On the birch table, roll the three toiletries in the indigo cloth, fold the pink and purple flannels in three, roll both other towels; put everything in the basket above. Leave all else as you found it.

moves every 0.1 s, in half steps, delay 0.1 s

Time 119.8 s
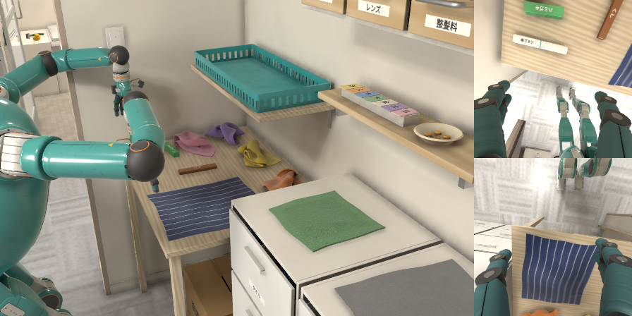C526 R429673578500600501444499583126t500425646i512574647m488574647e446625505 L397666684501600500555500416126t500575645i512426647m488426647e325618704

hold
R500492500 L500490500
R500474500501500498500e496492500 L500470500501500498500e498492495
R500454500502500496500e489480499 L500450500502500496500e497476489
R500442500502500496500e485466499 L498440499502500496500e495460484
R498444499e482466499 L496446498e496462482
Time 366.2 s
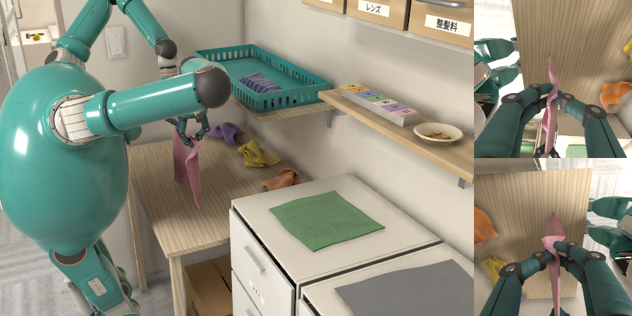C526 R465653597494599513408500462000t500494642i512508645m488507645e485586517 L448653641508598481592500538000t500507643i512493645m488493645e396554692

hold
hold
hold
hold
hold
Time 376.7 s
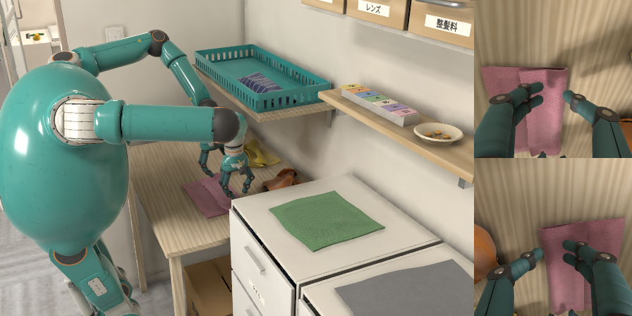C526 R498705610504600506408506462030t500476646i512523647m488523647e489617538 L480705648508600499592493538030t500524645i512477647m488477647e431598684

hold
R503502499t500499500i500502500m500502500 L502502501t500502500i500498500m500498500
R506508501496500503500 L507508503500500504500
R509514504495500506500t500497500i500503500m500503500 L514512504498500510500t500503500i500497500m500497500
R512518508494500508500 L516518503497500512500
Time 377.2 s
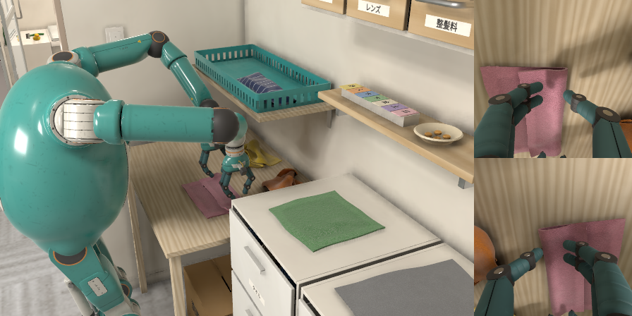C526 R499706610503600504408504462032t500475646i512524647m488524647e489619540 L481706649505600499592495538033t500525645i512476647m488476647e432601684

R512520508494500508500 L518520504497500512500
R507518503496500509500e496510522 L513518502498500510500
R504516502497500507500 L504516502498500508500
R502512501497500505500 L502514501497500505500
R500514500497500505500 L500514500497500505500
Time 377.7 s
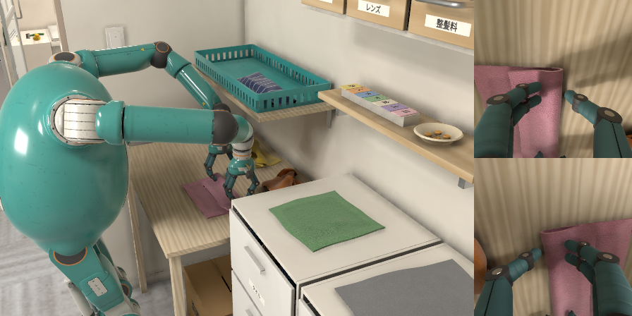C526 R501711611496600500408496462036t500473646i512526647m488526647e488621544 L484710649496600497592505538036t500527645i512474647m488474647e433608681

R502510501497500507500 L502510501497500505500
R502506501498500508500 L502506501497500507500
R500504500 L500504500
hold
hold
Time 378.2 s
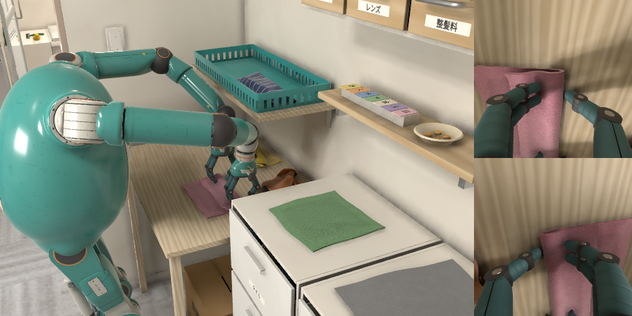C526 R501713611490599498408490462036t500473646i512526647m488526646e487624547 L484712649491599494592511538036t500527645i512474647m488474647e434612680

Rt500501500
R500502500497500501500t500504499i500497499m500497499 L502502501499500502500t500496499i500503499m500503499
Rt500504500i500497500m500497500 Lt500497500i500503500m500503500
R500502500499500502500t500504499i500497500 L500500500499500502500m500502500
Rt500508498i500494499m500494499 L500500500t500493498i500507499m500506499
R502502501499500502500t500514495i500488497m500489497 L500502500501500503500t500486496i500512497m500512497
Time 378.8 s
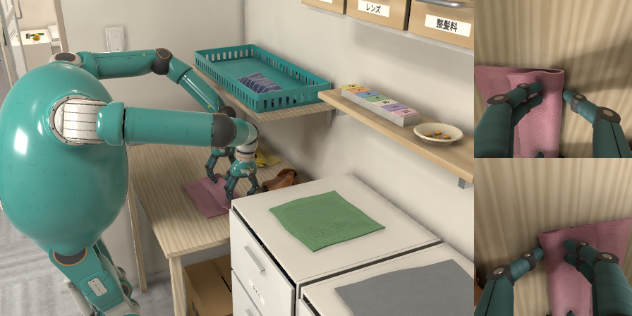C526 R500713611489599497408488462030t500477645i512524646m488524646e487625547 L484712649489599494592512538031t500524645i512476647m488476646e434613680

R502502501499500502500t500515495i500487497m500487497 Lt500485495i500513496m500513496
R502502501499500502500i500489497m500489497 L502502501499500502500t500488496i500511497m500511497
R500502500499500502500t500507498i500492498m500492498 Lt500492498i500508498m500508498
R500502500t500506499i500493498m500493499 L500500500499500502500t500494499i500506499m500506499
R500500500499500502500 L500500500499500502500t500494499i500506499m500506499
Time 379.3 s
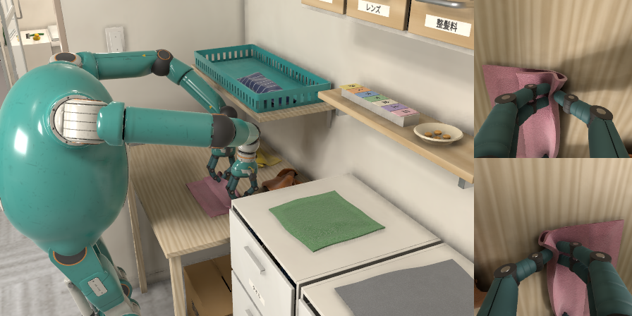C526 R501713611487599496408486462003t500491641i512512644m488511643e486625548 L484713649488599493592514538004t500510641i512489643m488489643e434614679

Ri500494499m500495499 L500502500499500502500t500494498i500506499m500506499
R500502500t500506498i500493498m500494498 Lt500493497i500507498m500507498
Rt500507498i500492498 Lt500492497i500507498m500507498
Rm500493498 Li500507498
Rm500494498
Li500507498m500507498
Rt500508497i500491498m500493498 Lt500491497i500508498
Ri500491497 Lt500491496i500508497
Rm500492498 Lt500490496m500508497
Rt500509496i500490496 Li500509496m500509497
R501502498501500498500m500491497 L500502500501500498500i500509497
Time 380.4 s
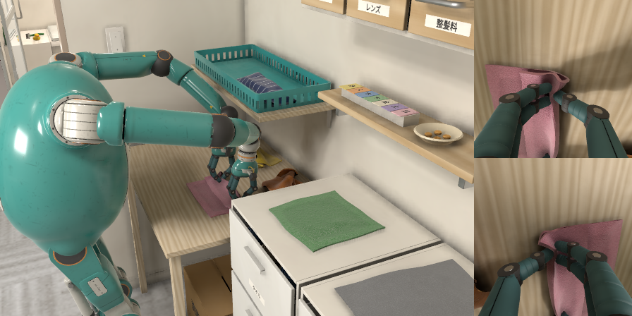C526 R501713611486599495409485462001t500492643i512510645m488509645e486626549 L484713649486599493591515538001t500509643i512491645m488491645e434614679

Rt500510496
hold
R500502500501500498500 L500500500501500498500t500489495
R501498498503500493500 L499496502502500492500i500509496
R499492497508500488500 L497492501502500486500
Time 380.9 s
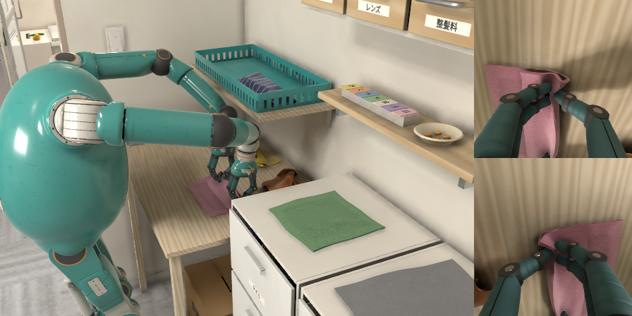C526 R500713611489599497408488462000t500492643i512510645m488509645e487625547 L484712649490599494592512538001t500509643i512491645m488491645e434612680

R495484496509500486500t500510495i500489496m500491496 L494484499503500484500m500509497
R493476497509500486500 L493476497502500486500
R491472496508502488500 L493474497502500486500
R489474495510502489500 L490476498502500486500
R483474494510500489500t500511495 L484474492502500486500
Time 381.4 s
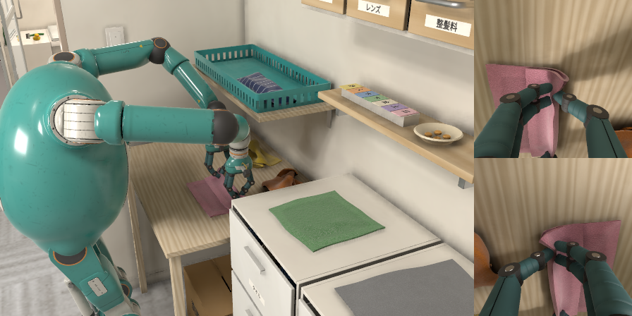C526 R499707610500600504407502462000t500492643i512510645m488509645e489619540 L482707649503600496593499538001t500509643i512491645m488492645e432604684

R478474490509498491500 L479474492500500487500
R473474487511498492500e505472467 L474472490499500488500e488454507
R471476486511500492500 L470474488499500488500i500509497
R475480488511500492500 L477480489500500487500
R482486491508500493500 L482488491499500488500
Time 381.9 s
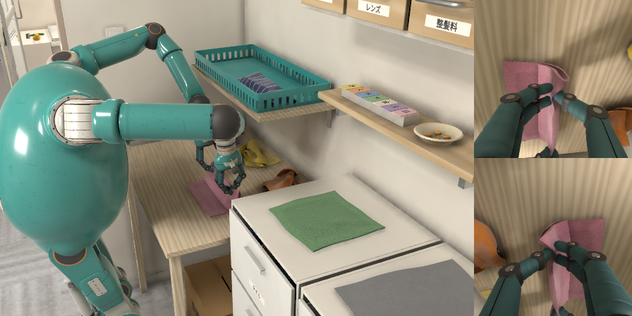C526 R492699607510598516409515463000t500492643i512509645m488509645e490612529 L475699646517598496591485538000t500510644i512492645m488492645e427590687

R491494496 L489494495499500493500t500488495
R498500499503500499500 Li500509496m500508496
hold
R500500500 Lm500509496
R500498500 L500498500t500488494
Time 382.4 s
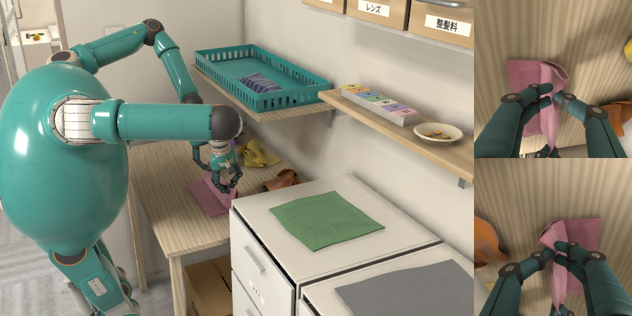C526 R491698607512598518409518463000t500492643i512509645m488509645e490611528 L474698645521598496591483538000t500509644i512492645m488492645e427589687

R500488500 L500488500498502499500
R498478499501498503500 L500478500
R497472496 L500474500498502499500
R497476496 L500476500
R493486497504500500500 L495488497496500498500
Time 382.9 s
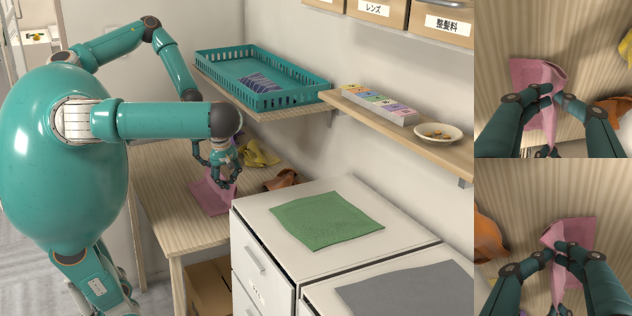C526 R491693606511598519409517462000t500492643i512509645m488509645e490608526 L474693645521598494591482537000t500509644i512492645m488492645e424585689

R487498494507498499500 L489500495497500496500e495492502
R482508491505498498500 L483508494498500495500e497496501
R478510490505500498500 L477508492499502493500e495500506
R472512489506500496500 L471512491497502492500e494508513
R472510489507498494500 L474512490497500492500
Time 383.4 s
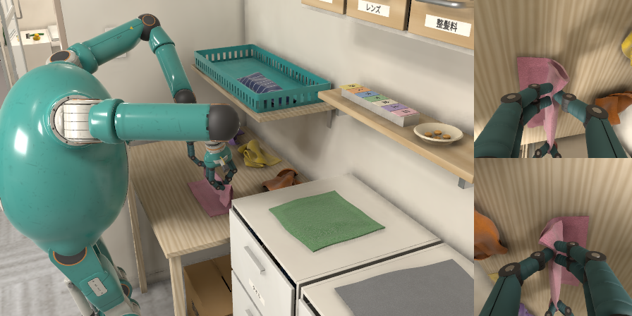C526 R486694604512596524410521463000t500492643i512509645m488509645e489609522 L470694643526596492591479537000t500509644i512492645m488492645e423585690

R473514487506498496500 L472514489499500493500
R475516488506500496500 L472514489499502493500
R472518489506500496500 L474518490499502493500
R474520490507498494500m500491496 L476520491497500492500
R477524489507498494500 L477522492498500490500
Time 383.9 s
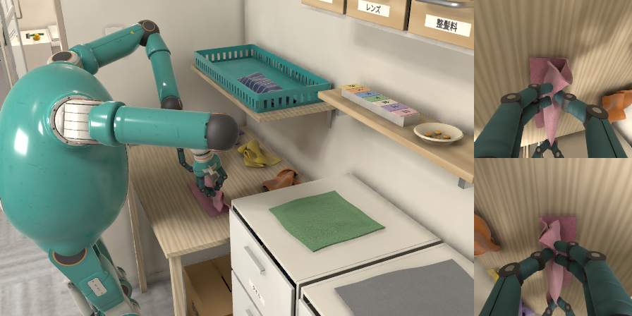C526 R478699601517594531411528463000t500492644i512509645m488509645e489615517 L462699640533594490589472536000t500509644i512492645m488492645e420593696

R480526491506498496500 L479526492500502491500
R482530491505498494500 L481532493500502491500e496542509
R484536492505500494500 L483536494500500491500e497546507
R487534494505500494500 L485532495502500492500e496548509
R491528496505498494500 L488528497502500492500e494544508
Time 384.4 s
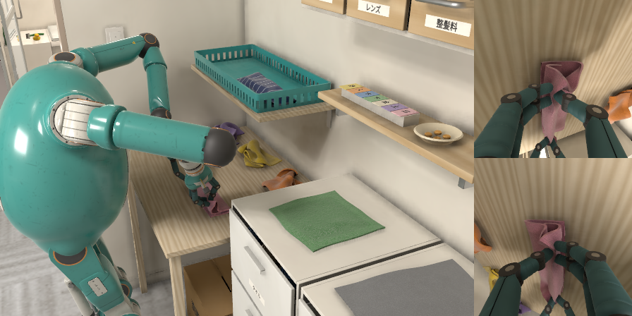C526 R473707599521591536413535464000t500492644i512509645m488508645e487624514 L457707638541591490587465535000t500509644i512492645m488492645e419606699

R496512498 L496514498e496524505
R498502499501500498500
hold
hold
R504494502499502502500 L502494501501500503500
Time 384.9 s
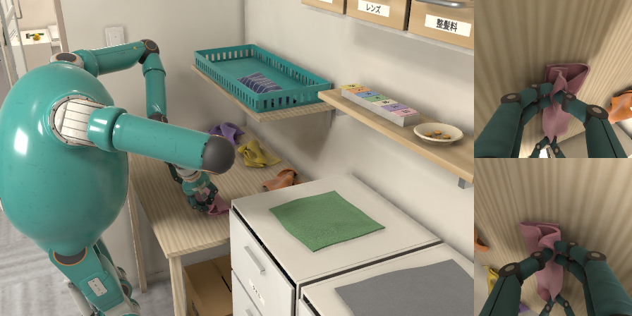C526 R473709599523590537414537464000t500492644i512509645m488508645e486626514 L456709638543590490586463535000t500509644i512492645m488492645e418609700

R505486503496502503500 L505486503500500504500
R511478505496502505500 L509478504501500507500
R514472507496502505500 L511472505501500507500
R515470505496502505500 L514468504501500507500e506454487
R517470506496502505500 L517468506501498507500e507452486
